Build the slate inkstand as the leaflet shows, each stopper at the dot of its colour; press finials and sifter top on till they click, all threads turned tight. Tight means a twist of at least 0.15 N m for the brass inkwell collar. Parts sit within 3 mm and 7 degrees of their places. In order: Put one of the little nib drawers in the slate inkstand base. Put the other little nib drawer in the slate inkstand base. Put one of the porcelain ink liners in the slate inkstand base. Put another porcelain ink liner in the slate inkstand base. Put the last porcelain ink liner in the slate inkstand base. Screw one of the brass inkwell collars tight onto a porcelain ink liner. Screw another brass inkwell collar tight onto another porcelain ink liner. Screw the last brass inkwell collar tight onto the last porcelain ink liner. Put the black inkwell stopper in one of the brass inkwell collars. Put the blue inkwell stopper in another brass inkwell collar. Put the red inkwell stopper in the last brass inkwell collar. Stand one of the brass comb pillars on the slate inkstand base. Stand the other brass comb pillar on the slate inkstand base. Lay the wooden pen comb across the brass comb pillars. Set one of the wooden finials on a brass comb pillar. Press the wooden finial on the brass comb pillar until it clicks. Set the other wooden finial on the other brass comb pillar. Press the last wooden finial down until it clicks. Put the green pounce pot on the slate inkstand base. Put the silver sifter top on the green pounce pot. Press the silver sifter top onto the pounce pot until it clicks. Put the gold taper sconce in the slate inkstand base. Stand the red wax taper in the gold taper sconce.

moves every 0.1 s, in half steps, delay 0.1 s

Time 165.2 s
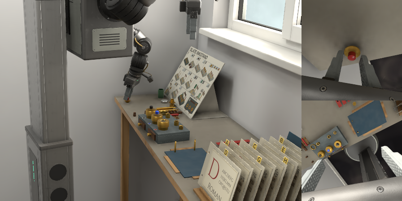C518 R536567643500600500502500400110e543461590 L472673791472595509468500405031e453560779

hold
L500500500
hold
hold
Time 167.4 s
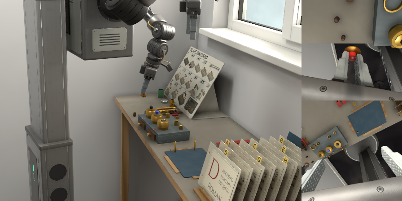C518 R536567643500600500502500400110e543461590 L494646728472596499504500400013e481546766

L539486382500478500500e564502431
L539490382499480502500e567494422
L541492383498482501500e562500418
L541496383498482499500e554510418
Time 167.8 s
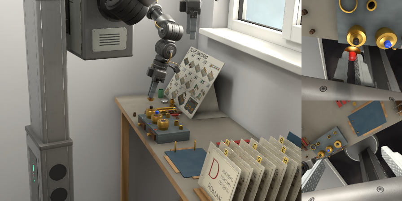C518 R536566643500600500502500400110e543461590 L502644704472596495519500402013e495546752

L540502387500484500500
L536512394499486502500
L528522412500490500500
L522532433500492500500
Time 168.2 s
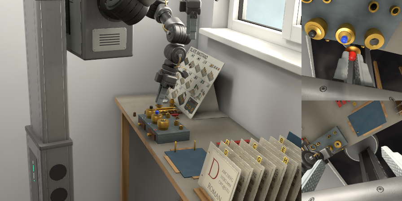C518 R536567643500600500502500400110e543461590 L510644681472596491530500405013e505549734

L513534464
L506530487
L500518500
L499508502
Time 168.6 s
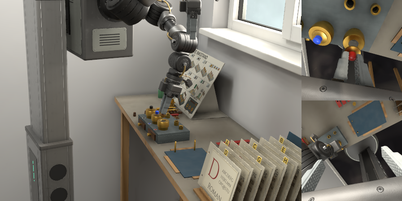C518 R536567643500600500502500400110e543461590 L514651671472595491533501406013e508555725

hold
hold
L501502498
L502506499
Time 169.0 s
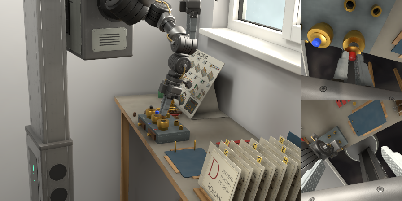C518 R536567643500600500502500400110e543461590 L514652672472596490533500406013e508555725

L502508501
L500510500
L500510500
L500510500
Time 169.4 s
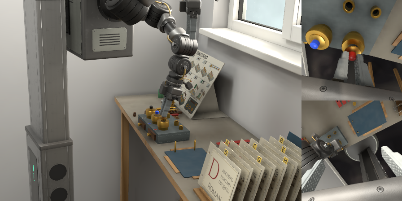C518 R536567643500600500502500400110e543461590 L514653671472595490533500406013e508556724

L500510500
L498512499
L500508500
hold
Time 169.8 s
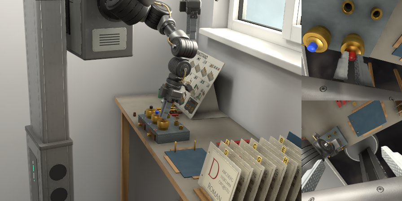C518 R536567643500600500502500400110e543461590 L514655671472596490533500406013e507558723

hold
hold
L498502499500498500511
hold
hold
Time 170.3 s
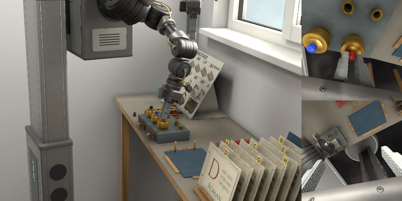C518 R536567643500600500502500400110e543461590 L514656671472596490534500406016e507558723

hold
L500490500
L500474500
L502466513501502498500
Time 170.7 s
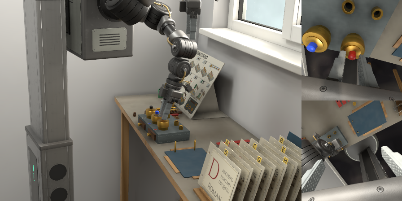C518 R536567643500600500502500400110e543461590 L514655671472596490534500406024e507558724

L502470534502502499500
L505476560505502497500
L506484587507502496500
L509490609511502493496e480464561
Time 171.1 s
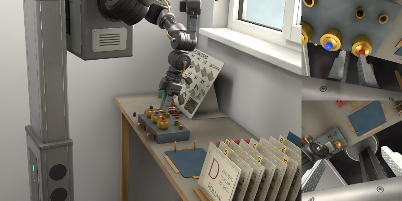C518 R536567643500600501502501400110e543461590 L515649680474596493533502406024e507553729

L509494619513504491500
L509496624515506492500
L509500624515506492500
L511500624517504491500
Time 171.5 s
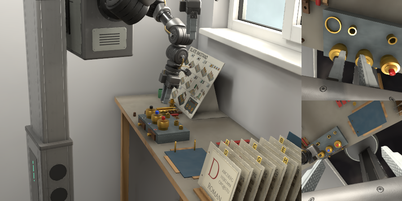C518 R536567643500600500502500400110e543461590 L516648704479598502530509405023e502546741

L511502624518504489500
L511504624518504489500
L511506626517506491500
L510506622515506492500
